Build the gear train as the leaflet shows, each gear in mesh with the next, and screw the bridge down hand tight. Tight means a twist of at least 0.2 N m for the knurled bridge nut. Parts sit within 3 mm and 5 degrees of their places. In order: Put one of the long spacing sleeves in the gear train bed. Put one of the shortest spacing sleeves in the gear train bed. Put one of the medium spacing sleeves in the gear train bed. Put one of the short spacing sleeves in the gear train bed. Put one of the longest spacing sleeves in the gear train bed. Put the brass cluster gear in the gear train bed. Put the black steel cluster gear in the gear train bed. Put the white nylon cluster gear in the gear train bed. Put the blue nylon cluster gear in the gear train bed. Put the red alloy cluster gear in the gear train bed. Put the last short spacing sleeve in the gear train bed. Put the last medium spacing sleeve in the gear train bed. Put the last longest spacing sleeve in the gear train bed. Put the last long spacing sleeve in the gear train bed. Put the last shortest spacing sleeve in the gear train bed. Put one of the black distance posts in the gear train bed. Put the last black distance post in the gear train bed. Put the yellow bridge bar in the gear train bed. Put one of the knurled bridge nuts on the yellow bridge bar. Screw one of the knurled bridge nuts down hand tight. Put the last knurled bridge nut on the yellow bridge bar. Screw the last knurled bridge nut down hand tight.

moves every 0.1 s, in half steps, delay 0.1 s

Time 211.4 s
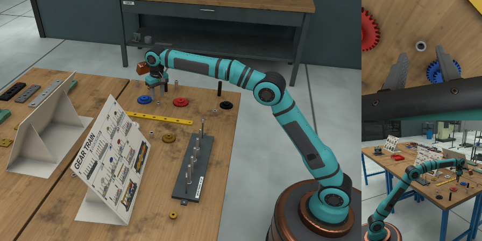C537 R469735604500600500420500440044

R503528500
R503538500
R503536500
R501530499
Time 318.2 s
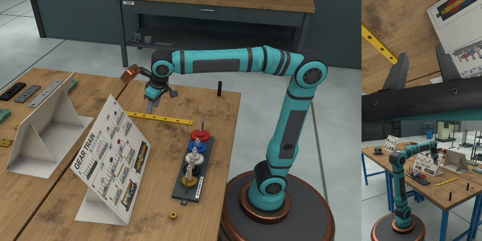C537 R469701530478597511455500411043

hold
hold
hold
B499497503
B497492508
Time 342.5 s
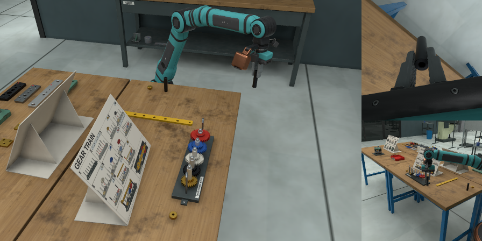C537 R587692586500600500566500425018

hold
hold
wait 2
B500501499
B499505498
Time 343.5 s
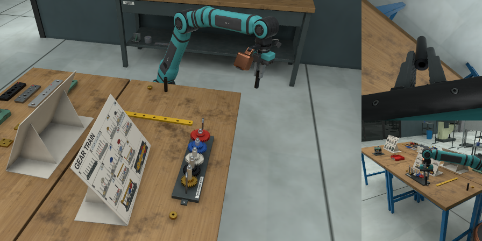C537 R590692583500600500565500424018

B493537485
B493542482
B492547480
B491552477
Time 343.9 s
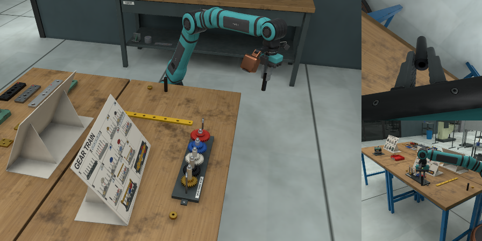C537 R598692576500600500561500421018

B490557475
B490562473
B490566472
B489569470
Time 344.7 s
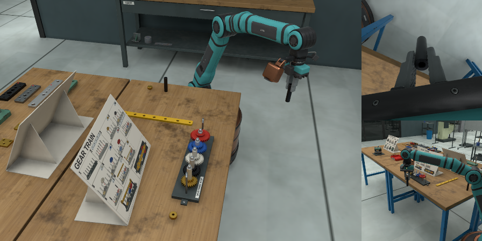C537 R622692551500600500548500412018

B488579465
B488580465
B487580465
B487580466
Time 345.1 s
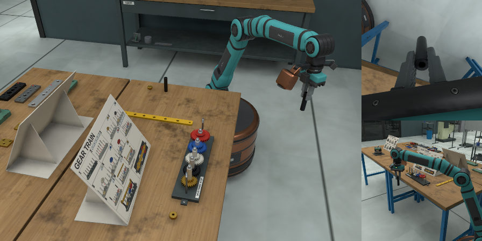C537 R633692534500600500539500408018

B487579466
B488577467
B488574468
B489572469
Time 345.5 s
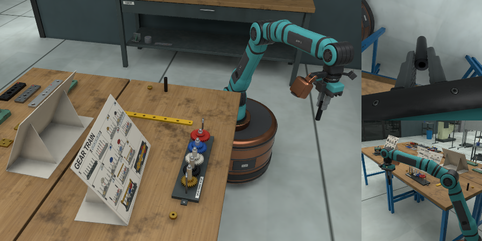C537 R643692516500600500530500405018

B489569470
B490565472
B490561474
B491557475
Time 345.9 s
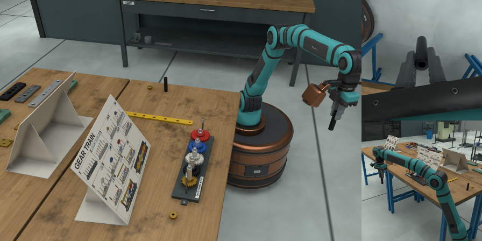C537 R650692501500600500522500403018

B491553477
B492547479
B493541482
B494536485
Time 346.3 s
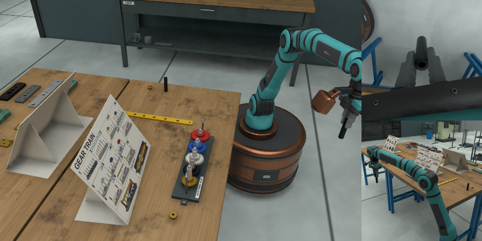C537 R654692489500600500517500401018

B495530487
B495524489
B497517492
B498511495
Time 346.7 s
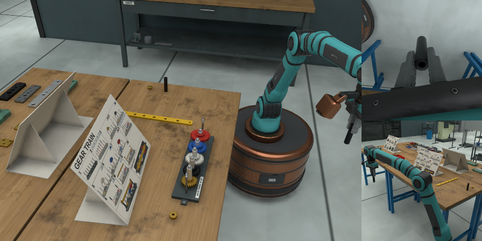C537 R656692483500600500514500401018

B499505498
B500505494
B502510486
B504519474
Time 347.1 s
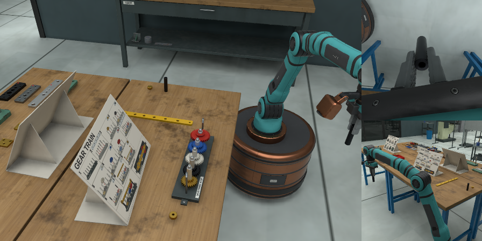C537 R654692481500600500512500401018

B505528463
B507536452
B509542442
B511547434
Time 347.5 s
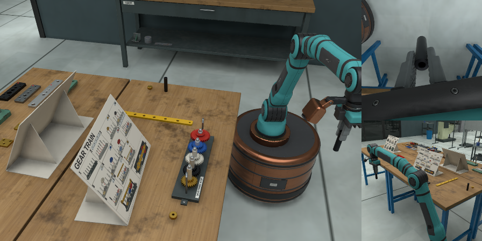C537 R635692470500600500499500400018

B512552427
B513557421
B514560417
B515562414
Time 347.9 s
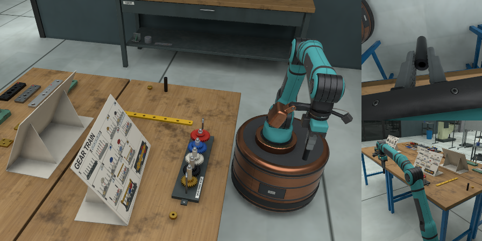C537 R600692459500600500478500402018

B515563413
B515563413
B515561415
B514558419
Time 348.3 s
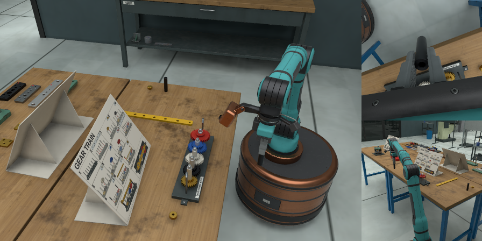C537 R558692455500600500455500410018

B513555424
B511550431
B510545439
B508538448
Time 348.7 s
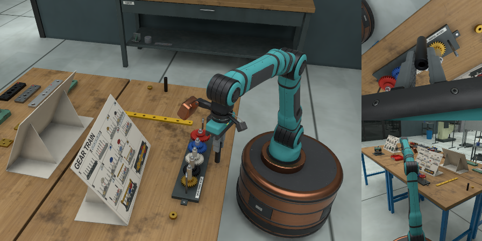C537 R524692460500600500439500421018

B506531457
B504523468
B503515479
hold
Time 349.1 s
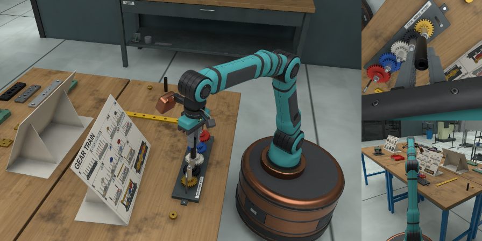C537 R508692465500600500432500427018

hold
hold
hold
hold
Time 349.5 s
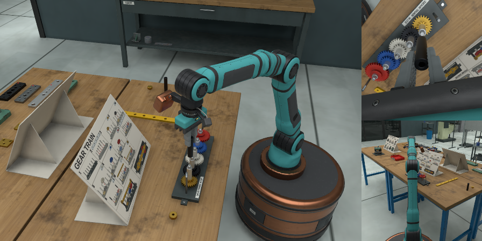C537 R507692465500600500431500427018

hold
hold
R495506474500516500500
R489518450500532500500
R484526433500542500500
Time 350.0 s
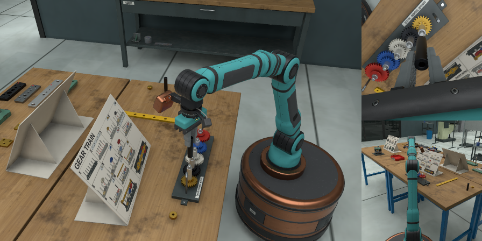C537 R507693463500600500428500430018

R484526439500538500500
R492512461499526501500
hold
hold
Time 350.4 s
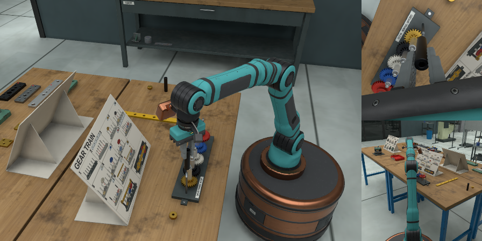C537 R504697453500600500415500447018

hold
hold
R501506501
R501514501
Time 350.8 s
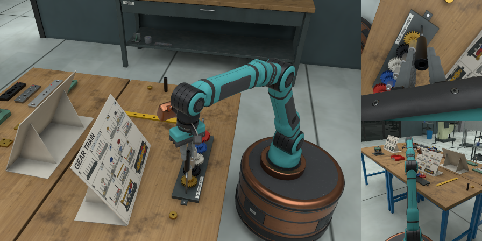C537 R504697453500600500415500447018

R501518501
R501516501
R501514501
R503518503
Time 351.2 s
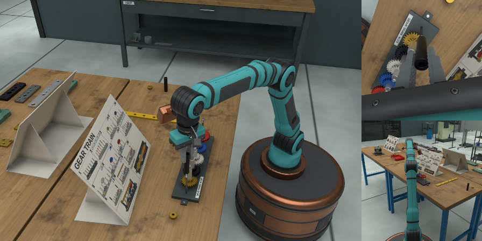C537 R504701453500600500415500447018

R504528502
R504542502
R503556500
R501564501
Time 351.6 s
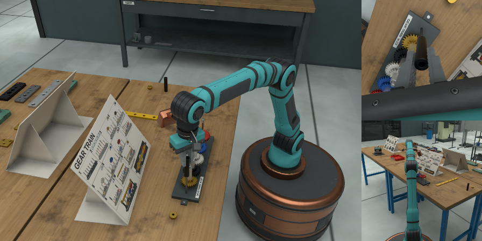C537 R504707453500600500415500447018

R501568501
R501568501
R504566502
R504560502
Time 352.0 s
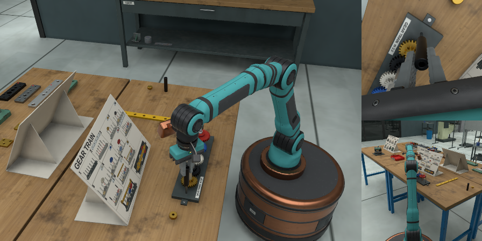C537 R504719453500600500415500447018

R504546502
R501532501500500500516
R501516501
R501506501
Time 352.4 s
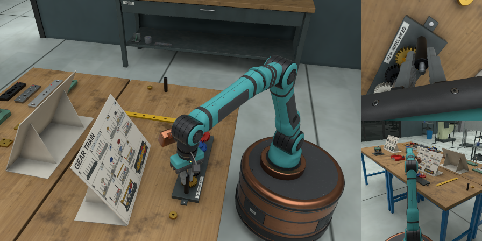C537 R504728453500600500415500447031

hold
hold
hold
R503468503
R503440503
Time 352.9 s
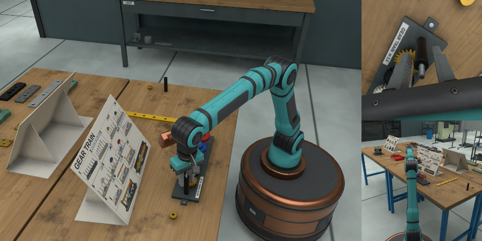C537 R504728453500600500415500447034

R501408504
R501400516
R495406554
R489418600500500500510
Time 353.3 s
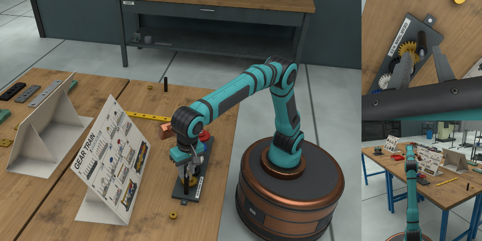C537 R504714454500600500415500447034

R483438641
R481460659
R481480665500502500500
R481490668
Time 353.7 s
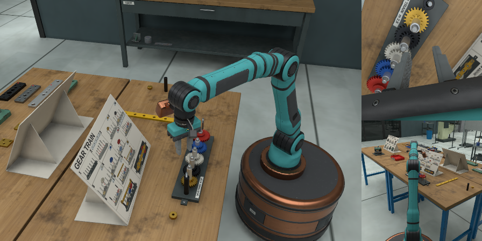C537 R501705477500600499415500447040

R481496668501504501500
R479500669
R481504668
R479506669503502500500
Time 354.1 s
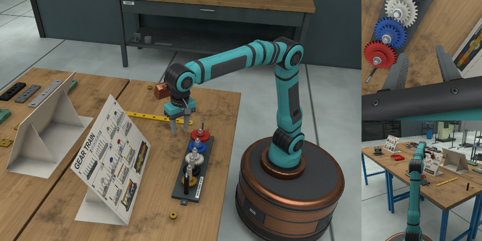C537 R497705505500600499414499449044

R479508669
R478510668503504500500
R478512668
R479512666501504501500
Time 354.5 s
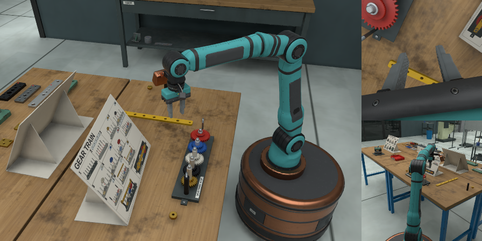C537 R493707533500600500413500450044

R478516668
R481516668501502501500
R478516668501502501500
R478518668
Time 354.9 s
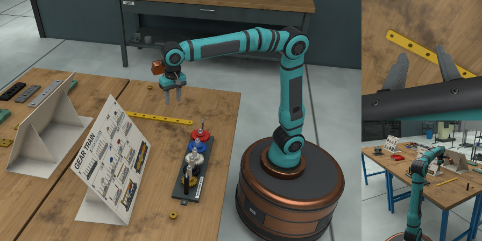C537 R489709562500600499413500451044

R478518668501504501500
R478518668
R478518668
R478518668503502500500
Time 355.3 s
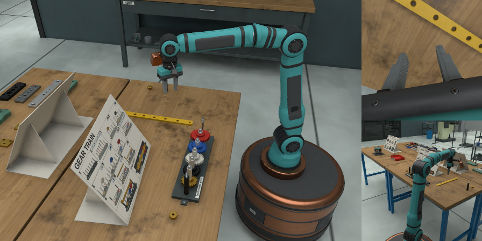C537 R485713590500600499412499453044

R476518669
R478516668503502500500
R478514662
R480512649503502500500
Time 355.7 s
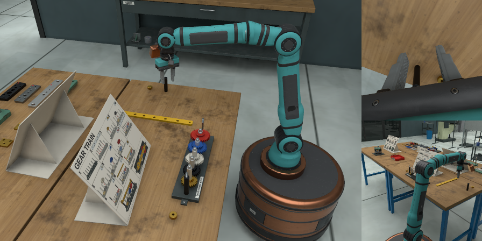C537 R481716618500600499412500453044

R482510625
R486506597
R492502559
hold
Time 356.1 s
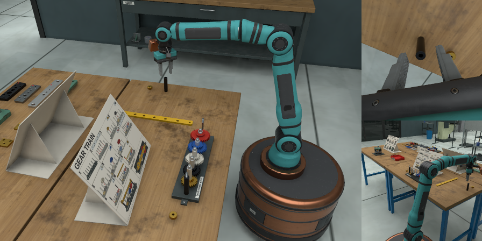C537 R478718639500600500411500454044

hold
hold
R501498499500502500500
hold
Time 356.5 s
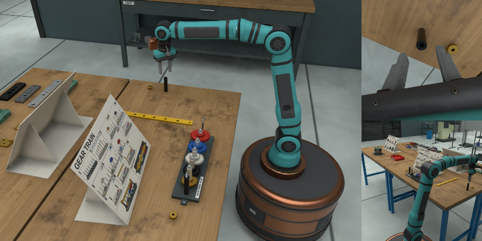C537 R478718641500600500411500454044

R501506499
R503522497
R503536497
R503542497
